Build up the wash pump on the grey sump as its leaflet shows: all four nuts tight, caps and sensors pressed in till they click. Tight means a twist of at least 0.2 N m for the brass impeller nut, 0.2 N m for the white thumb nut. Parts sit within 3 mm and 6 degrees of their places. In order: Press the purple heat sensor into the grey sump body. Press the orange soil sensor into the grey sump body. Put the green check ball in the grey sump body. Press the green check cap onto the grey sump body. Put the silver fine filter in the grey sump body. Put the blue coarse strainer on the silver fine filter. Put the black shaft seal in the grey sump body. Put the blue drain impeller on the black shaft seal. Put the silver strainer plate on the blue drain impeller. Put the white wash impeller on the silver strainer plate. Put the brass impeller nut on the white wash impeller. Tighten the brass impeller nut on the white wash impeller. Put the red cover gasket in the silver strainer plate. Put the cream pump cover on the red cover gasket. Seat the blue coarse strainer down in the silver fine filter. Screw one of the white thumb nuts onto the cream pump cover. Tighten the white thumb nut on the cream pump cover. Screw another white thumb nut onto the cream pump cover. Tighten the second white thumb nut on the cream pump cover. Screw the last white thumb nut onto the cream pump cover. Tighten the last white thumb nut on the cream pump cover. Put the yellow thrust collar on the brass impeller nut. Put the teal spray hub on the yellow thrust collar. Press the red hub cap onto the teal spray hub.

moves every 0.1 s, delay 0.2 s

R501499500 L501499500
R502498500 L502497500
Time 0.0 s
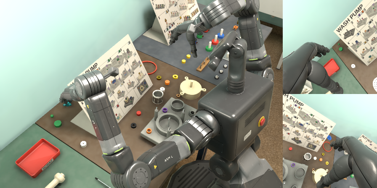C547 R544681484500600500431500572096t515488623i521606624m504606625r487607622l472604602e609657525 L452698421500600500569500428096t515512623i521394624m504394625r487393622l472396602e496707360

R502493500e496497499 L502492500e503493497
R503487499e495492500 L503486500e506485495
R503483499500500501500e496486499 L503481499500500501500e507478493
R503479499e498482498 L503478499e508473492
R503475499e499480496 L502474499e509469493
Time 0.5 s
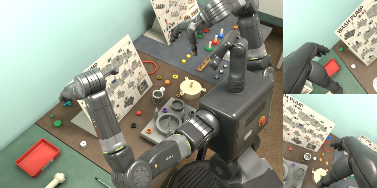C547 R545678484500600500431500572096t515488623i521606624m504606625r487607622l472604602e608654525 L453695421500600500569500428096t515512623i521394624m504394625r487393622l472396602e498701359

R502471500e498479494 L501470500e510464494
R501472501501500500500e499479494 L501472501501500500500e510466495
R500475501e500479495 L500475501e508469495
R500478501500500500500e500480496 L501478501e506473495
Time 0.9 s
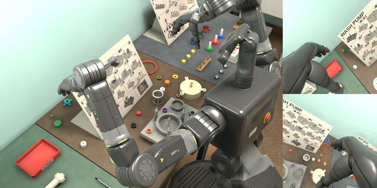C547 R545667483499600500431499572096t515488623i521606624m504606625r487607622l472604602e608645524 L453684420500600500569500428096t515512623i521394624m504394625r487393622l472396602e502686357

R500480501e501480498 L500479501e506474496
R501479502e501480498 L500478501e506473496
R501477502e501479497 L500476502e505472497
R501478501e500479497 L501477502e505473497
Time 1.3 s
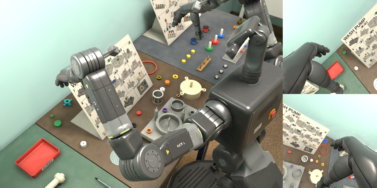C547 R545658483499600501431499572096t515488623i521606624m504606625r487607622l472604602e609637523 L453675420500600500569500428096t515512623i521394624m504394625r487393622l472396602e505675355

R500478501e500479497 L501478502e505473497
R500478502e500479497 L500478501e505473497
R500478502e500479497 L500477501e504473498
R500478502e500479497 L500477502e503474498
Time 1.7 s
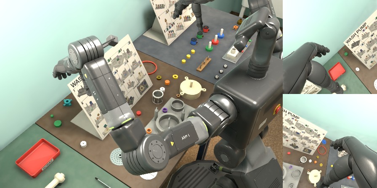C547 R545649483499600501431499572096t515488623i521606624m504606625r487607622l472604602e610629522 L453666420500600500569500428096t515512623i521394624m504394625r487393622l472396602e507663354

R500478502e500480497 L500478502499500500500e503475499
R500479502e499480498 L500479502e503475499
R500480502e499481499 L500480502e502477498
R500478502e499479498 L500478502e502476498
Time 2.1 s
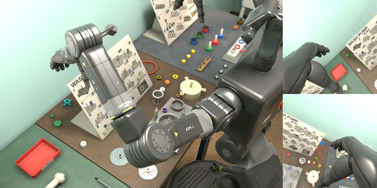C547 R545640483499600501431499572096t515488623i521606624m504606625r487607622l472604602e610620522 L453657420500600500569500428096t515512623i521394624m504394625r487393622l472396602e509652354

R500477502e499479498 L500477501e502476499
R500479502e498480499 L500479501e502477499
R500479502499500500500e498480499 L500479502e501477499
R500479502e498480499 L501478502e501477499
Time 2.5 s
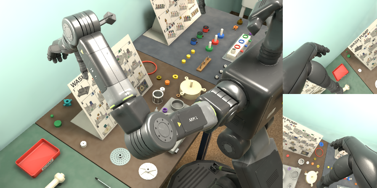C547 R545632484499600501431499572096t515488623i521606624m504606625r487607622l472604602e610612522 L452649420500600500569500428096t515512623i521394624m504394625r487393622l472396602e510642353

R501481502e497481500 L501480502e501479499
R501484502e496482501 L501484502e500483498
R501490501e496488501 L501489502e499489498
R500495501
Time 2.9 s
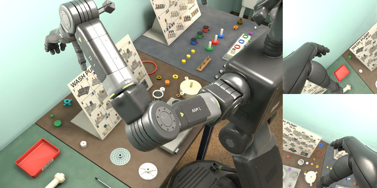C547 R544624484499600500431500572096t515488623i521606624m504606625r487607622l472604602e609605522 L452641421500600500569500428096t515512623i521394624m504394625r487393622l472396602e510633353

R501499501500500499500 L500498500
hold
hold
hold
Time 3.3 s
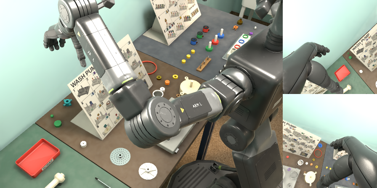C547 R544622484500600500431500572096t515488623i521606624m504606625r487607622l472604602e609603523 L452639421500600500569500428096t515512623i521394624m504394625r487393622l472396602e510632352

hold
hold
L501500500
L500502498500499499500
L499505496501499499500e502504495
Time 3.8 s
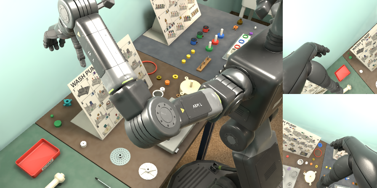C547 R544622484500600500431500572096t515488623i521606624m504606625r487607622l472604602e609603523 L452639421500600500569500428096t515512623i521394624m504394625r487393622l472396602e510632352

L498507494501499499500e503506493
L499510493502499499500e502509492
R501499501 L499513493502499499500e502512492
L498514494502499499500e502513492
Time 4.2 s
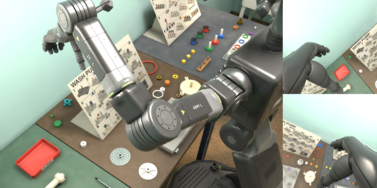C547 R544622484500600500431500572096t515488623i521606624m504606625r487607622l472604602e609603523 L451642419501600501570500429096t515512623i521394624m504394625r487393622l472396602e511634350

L498517494502499498500e501515492
L498519496503499497500e500517492
L499523498504500497500e500519492
L500524501504501497500e499521493
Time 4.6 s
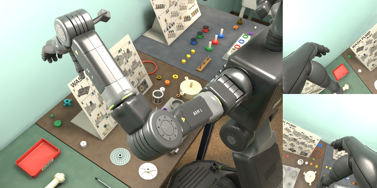C547 R544622484500600500431500572096t515488623i521606624m504606625r487607622l472604602e609603522 L450648416504600505571501430096t515512623i521394624m504394625r487393622l472396602e511640347

L501526505504502497500e498520495
L502527510504503497500e496522497
L504527515504504497500e495522499
L506526519503506497500e492524502
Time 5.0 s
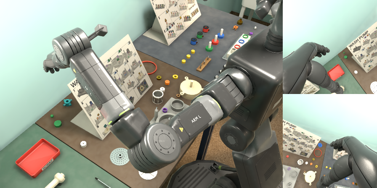C547 R544622484500600500431500572096t515488623i521606624m504606625r487607622l472604602e609603523 L450659416508599511570502429096t515512623i521394624m504394625r487393622l472396602e511648344

L508526524503507497500e491522504
L510525530503508498500e489519507
L513523534503508498500e489518508
L516520536503509499500e488515510
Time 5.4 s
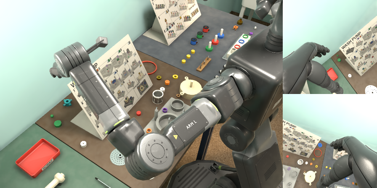C547 R544622484500600500431500572096t515488623i521606624m504606625r487607622l472604602e609603523 L453670425513598515564503423096t515512623i521394624m504394625r487393622l472396602e507657346

L518517538503510499500e488513513
L520514539502511500500e487510515
Re498498500 L523512540501512501500e487506516
Re498500499 L524510539501512502500e488501516
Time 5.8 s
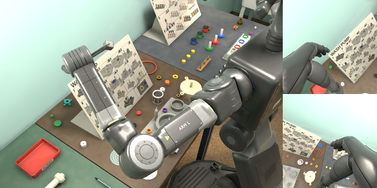C547 R544622484500600500431500572096t515488623i521606624m504606625r487607622l472604602e609603523 L459679439517597517553505415096t515512623i521394624m504394625r487393622l472396602e501663352

Re498502498 L527507540501513503500e487498518
Re498502498 L529506538499513503500e487495519
L528505534499512504500e490493518
L525504528498510504500e492491515
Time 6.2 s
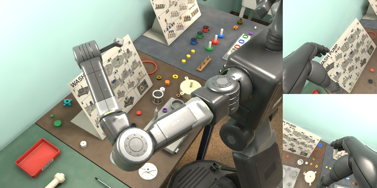C547 R544622484500600500431500572096t515488623i521606624m504606625r487607622l472604602e608603523 L469683455517597514538507408096t515512623i521394624m504394625r487393622l472396602e496663359

L524503524498509505500e493488514
L522502520498509505500e494487513
L521502516498508505500e496487510
L519502513497507505500e496487511
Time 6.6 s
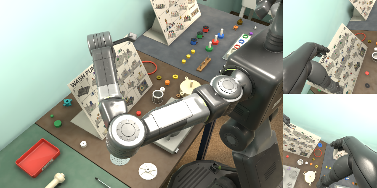C547 R544622484500600500431500572096t515488623i521606624m504606625r487607622l472604602e608603522 L478685466513599509524506403096t515512623i521394624m504394625r487393622l472396602e493658365

L516502511497506505500e498485507
L514501509497506504500e498486508
L512501506498504504500e500488505
L510501504498504504500e500490504
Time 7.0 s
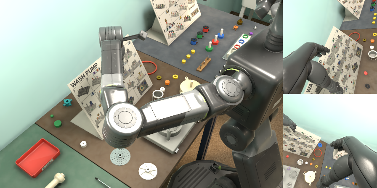C547 R544622484500600500431500572096t515488623i521606624m504606625r487607622l472604602e608603523 L484686470506600504513503401096t515512623i521394624m504394625r487393622l472396602e491652369

L508501503498503503500e500492503
L507500502498502503500e500493503
L505500501499501502500e501494501
L504499501
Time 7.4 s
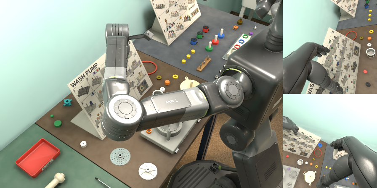C547 R544622484500600500431500572096t515488623i521606624m504606625r487607622l472604602e608603522 L488687472502600501508501400096t515512623i521394624m504394625r487393622l472396602e491648371

L502499501500501501500
hold
hold
hold
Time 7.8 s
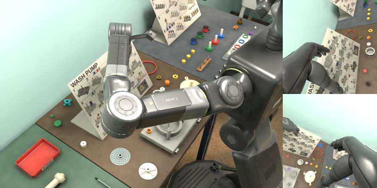C547 R544622484500600500431500572096t515488623i521606624m504606625r487607622l472604602e608603523 L489687472500600500507500400096t515512623i521394624m504394625r487393622l472396602e491647371

hold
L502499500
L503498500
hold
L502498501
hold
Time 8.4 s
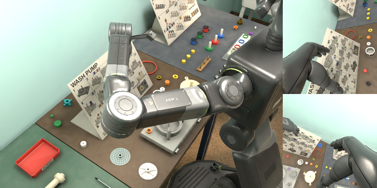C547 R544622484500600500431500572096t515488623i521606624m504606625r487607622l472604602e608603523 L489687472500600500507500400096t515512623i521394624m504394625r487393622l472396602e491647371

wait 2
R501500500
R501501498497500501500e502500500
R501504496494499501500e503501502
R501506494491499501500e504501505
R500508491487499500500e503502506
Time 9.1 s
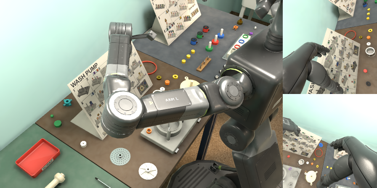C547 R544623483499600496431502572096t515488623i521606624m504606625r487607622l472604602e609604523 L489687472500600500507500400096t515512623i521394624m504394625r487393622l472396602e491647371

R500509488483500500500e505503508
R501510485480501500500e506504510
R502509482476502499500e508504512
R503507479472503498500e509505513
